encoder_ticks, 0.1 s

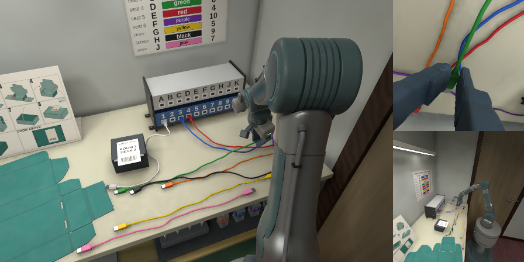R joints 17 18 117 -16 28 73, 531 -186 66, 25 -22 -94, 95 26 20, 12. Torso joints 35. Base. Camera -94 175 724, 73 -15 -67, -22 -97 -2
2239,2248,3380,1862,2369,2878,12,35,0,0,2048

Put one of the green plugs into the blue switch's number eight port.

2244,2242,3354,1949,2378,2693,6,35,0,0,2048
